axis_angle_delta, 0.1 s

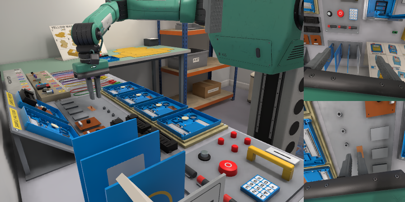R 600 -216 48, 0 0 -100, 99 13 0, 13. L 545 365 293, 0 0 -100, 0 100 0, 110. Camera 755 533 307, -42 -83 -37, -88 47 -5

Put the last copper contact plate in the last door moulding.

right position: 1.5 -1.2 -0.7; rotation: -0.48 -0.88 -0.04 0.4
left position: 0.0 0.0 0.0; rotation: 0.41 -0.90 -0.15 0.1
